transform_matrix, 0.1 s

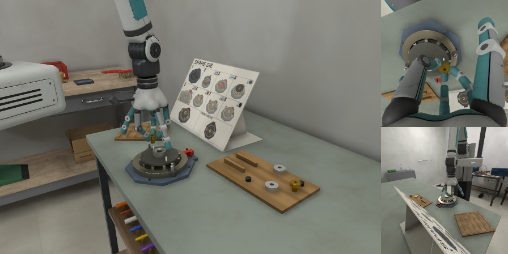R 481 -5 90, 0 0 -100, 100 -9 0, 19, tips 0 -16 146, 94 -31 143, 11 14 146, -10 14 146, -96 -32 142. Base. Camera -108 -552 433, 76 53 -37, 56 -83 -3
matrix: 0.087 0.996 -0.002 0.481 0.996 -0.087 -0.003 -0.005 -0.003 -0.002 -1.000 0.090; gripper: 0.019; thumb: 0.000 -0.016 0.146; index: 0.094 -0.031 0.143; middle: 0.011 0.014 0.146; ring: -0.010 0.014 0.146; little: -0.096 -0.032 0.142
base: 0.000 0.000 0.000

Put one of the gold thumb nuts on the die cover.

matrix: 0.087 0.996 -0.002 0.482 0.996 -0.087 -0.001 -0.006 -0.001 -0.001 -1.000 0.090; gripper: 0.004; thumb: 0.000 -0.004 0.139; middle: 0.005 0.006 0.141; ring: -0.004 0.006 0.140; little: -0.096 -0.031 0.142
